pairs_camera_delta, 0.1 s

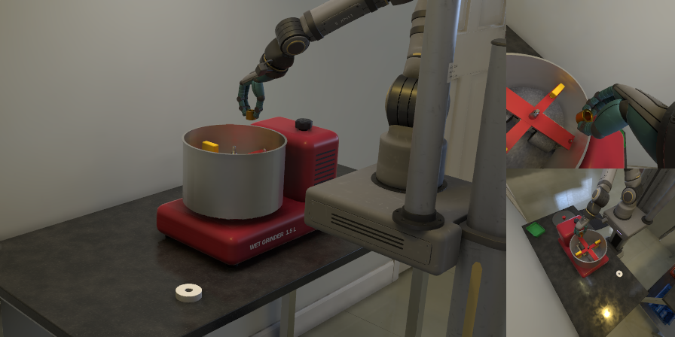R -4 -129 1707, -4 94 33, -66 -28 70, 17, tips 12 24 104, 20 54 105, 5 53 105. Base. Camera 731, 4 -94 -33

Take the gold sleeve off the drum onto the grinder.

position x=+38 y=-22 z=+52 rotation rx=-0.3 ry=+9.0 rz=+3.1 grip=-15 thumb thumb_x=+2 thumb_y=+11 thumb_z=-3 index index_x=-1 index_y=-5 index_z=-1 middle middle_x=+0 middle_y=-4 middle_z=-2 | base forward=+0 left=+0 turn_left=+0.0
